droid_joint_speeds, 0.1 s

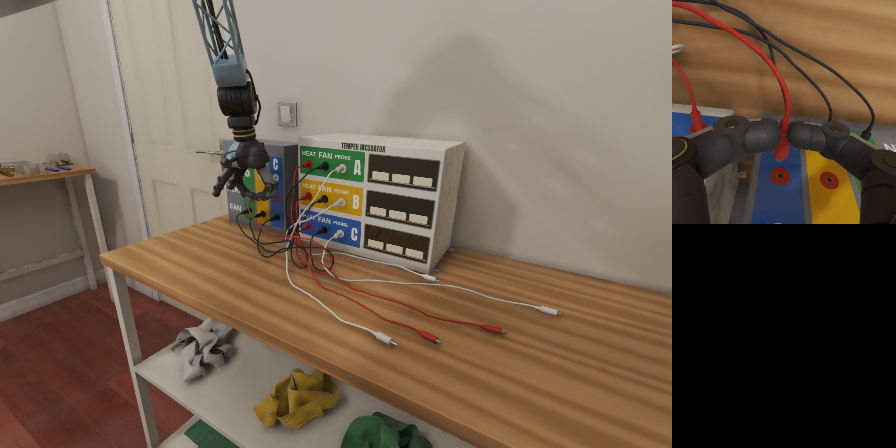R joints -34 66 -5 89 -3 16 -60, 716 359 963, 17 1 -99, -8 100 -1, 4, tips 0 -15 156, 30 126 155, 0 12 159, -30 125 156. Torso joints 835. Camera 39 -326 1222, 81 49 -33, 53 -85 3

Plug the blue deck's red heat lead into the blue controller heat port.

[0.07, 0.22, 0.02, -0.40, 0.02, 0.17, -0.07, 1.00, 0.000, 0.000, 0.000, 0.000, 0.000, 0.000, 0.000, 0.000, 0.000, 0.000, 0.000, 0.000, 0.000]
